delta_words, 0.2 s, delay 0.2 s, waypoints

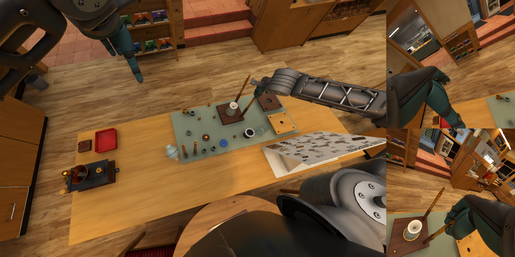R 319 527 404, -1 100 0, 42 1 91, 3, tips 15 37 123, 25 55 125, 7 56 125, -10 43 56. L -158 234 280, 0 100 0, 52 0 -86, 96, tips 15 12 123, 21 -106 124, 4 -106 125, -13 -107 122. Head -31 67. Camera 798, 0 92 39, 100 0 0

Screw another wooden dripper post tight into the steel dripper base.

R up 1 cw 52 tipright 1 close 3t504512496i498492497m499493497r500500500 L right 0 tipaway 0
